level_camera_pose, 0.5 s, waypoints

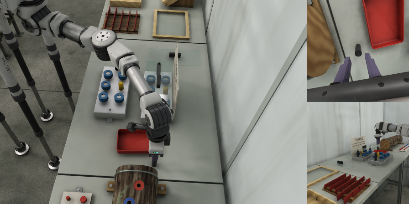R 39 864 458, 0 100 1, 1 -1 100, 34. Base. Camera 968, 3 78 62, 100 -4 0
R510716365500600501501499600034 B500500500

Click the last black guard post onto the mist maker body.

R510730365501600500502500600034
